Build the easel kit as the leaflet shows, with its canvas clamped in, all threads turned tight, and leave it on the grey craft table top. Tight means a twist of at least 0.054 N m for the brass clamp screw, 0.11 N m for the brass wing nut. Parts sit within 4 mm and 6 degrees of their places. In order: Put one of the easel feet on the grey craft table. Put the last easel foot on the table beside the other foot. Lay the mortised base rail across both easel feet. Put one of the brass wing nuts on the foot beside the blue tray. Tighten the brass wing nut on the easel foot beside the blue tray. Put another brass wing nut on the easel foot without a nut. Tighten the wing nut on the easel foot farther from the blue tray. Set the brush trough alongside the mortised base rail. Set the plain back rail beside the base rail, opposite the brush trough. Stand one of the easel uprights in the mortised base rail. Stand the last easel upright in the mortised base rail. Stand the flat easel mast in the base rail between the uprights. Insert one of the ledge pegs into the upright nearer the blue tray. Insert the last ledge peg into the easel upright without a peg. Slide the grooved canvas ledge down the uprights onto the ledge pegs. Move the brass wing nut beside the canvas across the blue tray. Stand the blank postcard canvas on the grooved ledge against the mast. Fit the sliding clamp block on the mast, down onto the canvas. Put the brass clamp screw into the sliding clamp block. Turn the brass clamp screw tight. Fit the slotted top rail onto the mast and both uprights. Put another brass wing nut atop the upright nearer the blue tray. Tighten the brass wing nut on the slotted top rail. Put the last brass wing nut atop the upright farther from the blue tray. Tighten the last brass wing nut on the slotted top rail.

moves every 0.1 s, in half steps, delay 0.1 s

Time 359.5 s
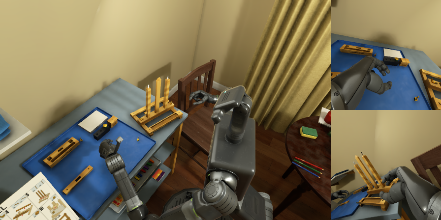C546 R560756522419516444442466574025t515527625i523567626m507567625r490540566l479540559e606783459 L447756434527564572594500465024t515473624i524434625m506434625r490460566l479461560e497756329

B507515519
B512529537
B515539549
B516540549
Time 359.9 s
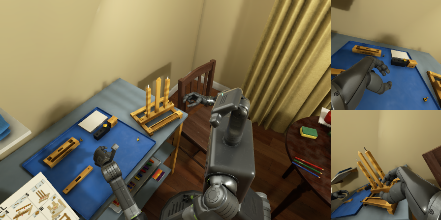C546 R546756514423515438437466570025t515527625i523567626m507567625r490540566l479540559e598783455 L439756417522564573596500472024t515473624i524434625m506434625r490460566l479461560e497756319

B513532539
B506516520
hold
hold
